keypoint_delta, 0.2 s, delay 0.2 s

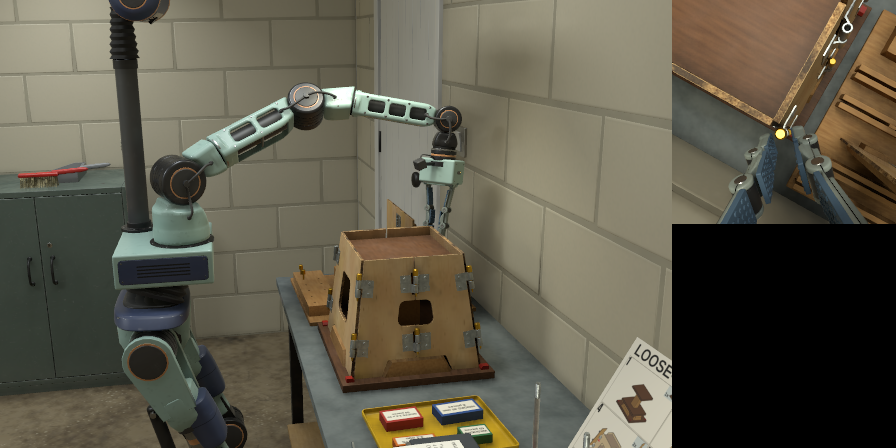R 242 487 1810, -11 99 -13, -81 -1 59, 20. Base. Camera 742, 0 25 97, 100 2 0

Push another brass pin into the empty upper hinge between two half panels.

R490483533507499500504500496
